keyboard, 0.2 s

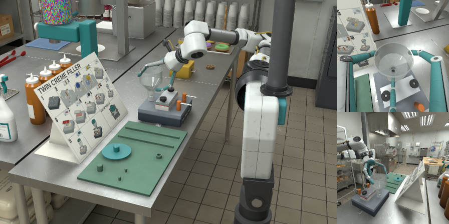R -60 640 1550, -60 64 49, 79 37 49, 102, tips 0 -56 199, 51 30 200, -49 29 200. Base. Camera 808, 1 46 89, 100 -2 0

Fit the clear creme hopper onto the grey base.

> f4 x15 middle -1 0 -1
